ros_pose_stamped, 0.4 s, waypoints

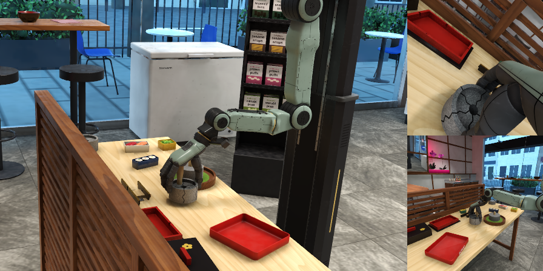R 505 -83 54, -1 0 -100, 96 -28 -1, 92, tips 19 0 149, 27 112 150, 5 111 150, -16 106 145. Camera 1600 1214 805, -64 -70 -31, -75 65 7
pose: {position: {x: 0.5045, y: -0.0833, z: 0.0541}, orientation: {x: -0.800, y: -0.600, z: 0.001, w: 0.003}}
gripper: {position: 0.0924}
thumb: {thumb_x: 0.0194, thumb_y: 0.0000, thumb_z: 0.1495}
index: {index_x: 0.0271, index_y: 0.1118, index_z: 0.1499}
middle: {middle_x: 0.0048, middle_y: 0.1111, middle_z: 0.1497}
ring: {ring_x: -0.0161, ring_y: 0.1064, ring_z: 0.1453}

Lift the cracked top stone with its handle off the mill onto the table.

pose: {position: {x: 0.5040, y: -0.0841, z: 0.0440}, orientation: {x: -0.804, y: -0.595, z: 0.002, w: 0.001}}
gripper: {position: 0.0775}
thumb: {thumb_x: 0.0205, thumb_y: 0.0316, thumb_z: 0.1491}
index: {index_x: 0.0264, index_y: 0.0914, index_z: 0.1502}
middle: {middle_x: 0.0052, middle_y: 0.1010, middle_z: 0.1488}
ring: {ring_x: -0.0161, ring_y: 0.1063, ring_z: 0.1453}
